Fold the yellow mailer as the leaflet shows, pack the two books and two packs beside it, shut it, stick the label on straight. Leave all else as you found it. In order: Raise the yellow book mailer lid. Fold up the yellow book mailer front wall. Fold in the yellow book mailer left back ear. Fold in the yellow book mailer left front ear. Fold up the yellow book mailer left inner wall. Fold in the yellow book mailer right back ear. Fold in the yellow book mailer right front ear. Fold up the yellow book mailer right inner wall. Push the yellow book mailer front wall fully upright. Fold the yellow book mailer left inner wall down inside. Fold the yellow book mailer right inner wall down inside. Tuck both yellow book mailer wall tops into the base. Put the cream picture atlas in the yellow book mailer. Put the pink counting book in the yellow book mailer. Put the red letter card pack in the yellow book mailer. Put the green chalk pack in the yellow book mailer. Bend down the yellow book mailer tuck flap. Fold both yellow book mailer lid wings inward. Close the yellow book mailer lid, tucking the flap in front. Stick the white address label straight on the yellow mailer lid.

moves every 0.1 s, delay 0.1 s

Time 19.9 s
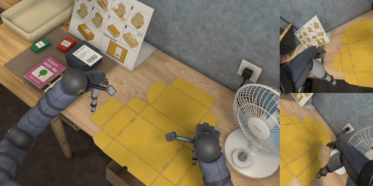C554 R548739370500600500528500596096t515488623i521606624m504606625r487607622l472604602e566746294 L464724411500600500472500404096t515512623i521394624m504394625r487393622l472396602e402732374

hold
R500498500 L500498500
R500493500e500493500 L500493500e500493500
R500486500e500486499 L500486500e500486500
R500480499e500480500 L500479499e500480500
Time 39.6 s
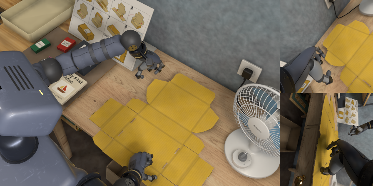C554 R509776367565573521473496596046t510506623i515589624m506544575r490540566l479539560e530737268 L510748453486598486416481450033t516487610i516420611m506456574r490460566l479461560e419716433

L523520535
L521523532500499500500
L514527521
L507530510
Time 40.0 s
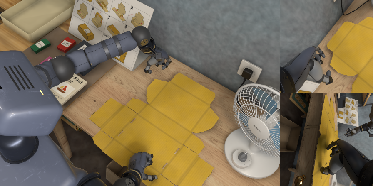C554 R509776367565573521473496596046t509506624i515589624m506544575r490540566l479539560e530737268 L518757467486598485416480449033t515487610i516420611m506456574r490460566l479461560e431711431

L502531504
L501531502
L500531500
Rt502499500 L500529500
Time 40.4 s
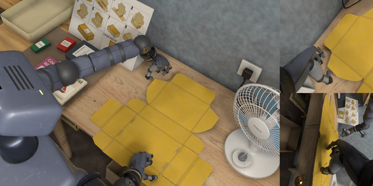C554 R509776367565573521473497596046t509506624i515589624m506544575r490540566l479539560e530737268 L519769468486598485416481449033t515487610i516420611m506456574r490460566l479461560e435713427

L501518501
Ri508509501 L501507501
hold
Ri508510500
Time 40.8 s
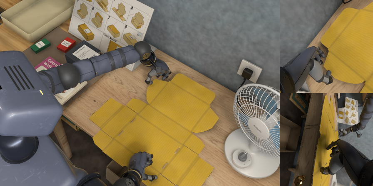C554 R509776367565573521473496596046t510505623i515589625m506544575r490540566l479539560e530737268 L519775467486598486416481449033t515487610i516420611m506456574r490460566l479461560e436715425

L500502501
L499504498
L498505494
L498505492
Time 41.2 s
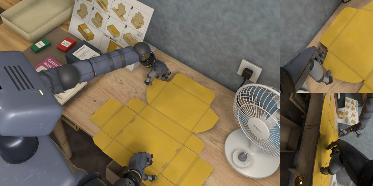C554 R509776367565573521473496596046t510505623i515589625m506544575r490540566l479539560e530737268 L518776466486598486416481449033t515487610i516420611m506456574r490460566l479461560e435716425

L498504492
L497495495e490502505
L498484498
L499479499
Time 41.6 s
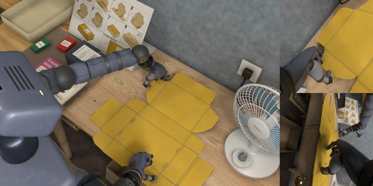C554 R509776367565573521473496596046t510505623i515589625m506544575r490540566l479539560e530737268 L517774463486598486416481449033t515487610i516420611m506456574r490460566l479461560e431719426

Rt502500500i509510499 L498479498
L497481496
L495482495
Rt502500500 L495482494
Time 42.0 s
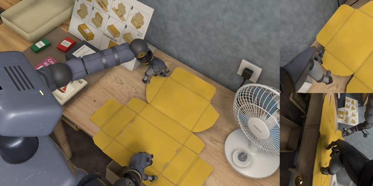C554 R509776367565573521473496596046t510505623i515590624m506544575r490540566l479539560e530737268 L516765461487598486416481449034t516487610i516420611m506456574r490460566l479461560e427718429

L495482494i500500499
L494482493
Rt502501500 L494483493i499501499
L494483493
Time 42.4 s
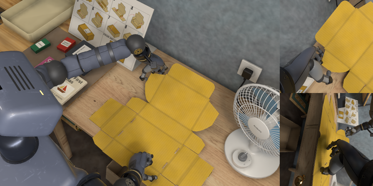C554 R509776367565573521473496596046t510505623i515590624m506544575r490540566l479539560e530737268 L513757457487598486416481449034t516487610i515419610m506456574r490460566l479461560e423717431

Ri508509500 L494483492
Rt502501500 L493484491
Rt502502500 L492486491
L495492495
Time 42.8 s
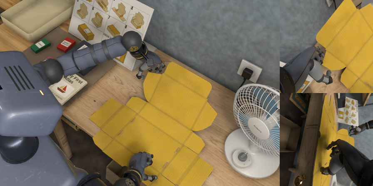C554 R509776367565573521473496596046t510506623i515590624m506544575r490540566l479539560e530737268 L509749453487598486416481449034t516487610i515419610m506456574r490460566l479461560e420717432

L499498499i500503500
hold
Rt502502501
L499500499
Rt503503500 L490489487
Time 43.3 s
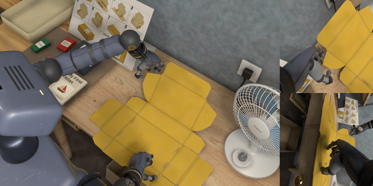C554 R509776367565573521473496596045t510506623i515590624m506544575r490540566l479539560e530737268 L508747452487598486416481449034t516487610i515418611m506456574r490460566l479461560e419717433

Ri508508500 L479478475i500504499e481500506
L474476468e478500506
L472479466
L471484464
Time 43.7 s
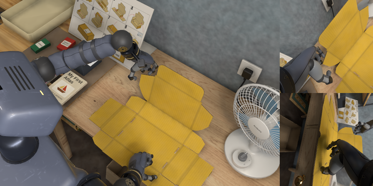C554 R509776367565573521473496596045t510507623i515590624m506544575r490540566l479539560e530737268 L500739443487598486416482449034t516487610i515419610m506456574r490460566l479461560e412717435

L470490463
L470497463
Rt503503501 L470502462
Ri508507500 L470508463
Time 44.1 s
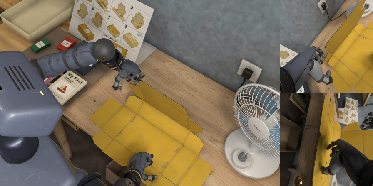C554 R509776367565573521473496596044t510507623i515590624m506544575r490540566l479539560e530737268 L487734426487598487416482449033t516487610i515420610m506456574r490460566l479461560e403720434

L471514464
L472520465
L473526467i500499501
Ri508505501 L476530470i500498501
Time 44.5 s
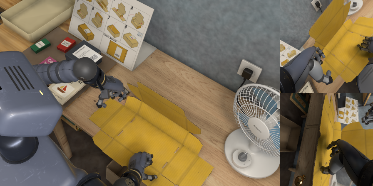C554 R509776367565573521473497596045t510508623i515592624m506544575r490540566l479539560e530737268 L473739409487598486416482449032t516487610i516422610m506456574r490460566l479461560e394726430

Ri507504501 L481529476
Rt503502500 L497505497
Ri507504501 L514478518i500499500
L523466528e526476522
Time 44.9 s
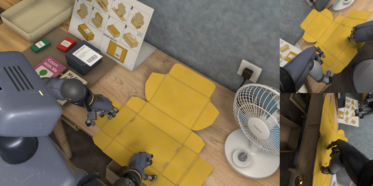C554 R509776367565573521473497596044t509508623i515591624m506544575r490540566l479539560e530737268 L466747400487598486416481449033t515487610i516421611m506456574r490460566l479461560e386730426

Rt502500500i507503500 L523464528e522462530
Rt502499500 L517461522e517453531
L513463512500501499500e513453527
Ri507503501 L513484491503505496500e510471515
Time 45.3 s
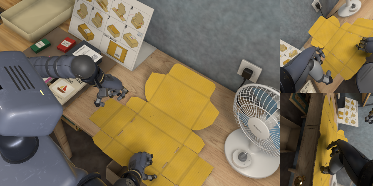C554 R509776367564573521472496596044t511508623i515591624m506544575r490540566l479539560e530737268 L474731410486598486416481449033t516487610i516420611m506456574r490460566l479461560e396715437

Ri507503501 L515509471505510493500
L516522461506512491500
Rt501500500 L516526460506513491500
Ri507502501 L516526461506513491500
